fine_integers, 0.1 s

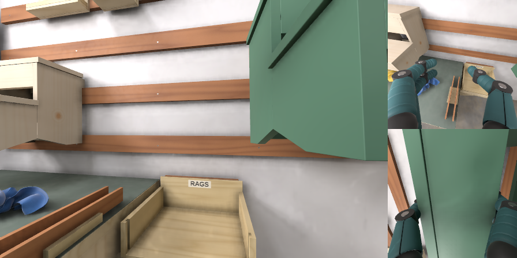R 612 -139 1321, 100 7 2, 2 -1 -100, 93, tips 0 -52 150, 12 54 144, -12 64 147. L 333 390 1327, 85 30 -42, 33 -94 -1, 59, tips 0 38 145, 12 -37 147, -12 -37 146. Base. Head 20 0. Camera 194 30 1079, 94 34 0, 34 -94 0
61182,-13874,132128,-12306,11359,-11753,9343,0,-5158,14991,1151,5411,14420,-1151,6379,14691,33300,38964,132714,-24673,-4103,-15674,5867,0,3840,14506,1152,-3732,14658,-1152,-3741,14638,0,0,0,3482,4

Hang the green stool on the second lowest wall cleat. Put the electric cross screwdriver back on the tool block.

63611,-13492,134358,-11992,11602,-12176,7861,0,-2498,14966,1152,2278,14544,-1151,3464,15276,32954,39014,132827,-24653,-4108,-15724,5887,0,3862,14507,1151,-3819,14662,-1151,-3826,14642,-26,-8,0,3489,3
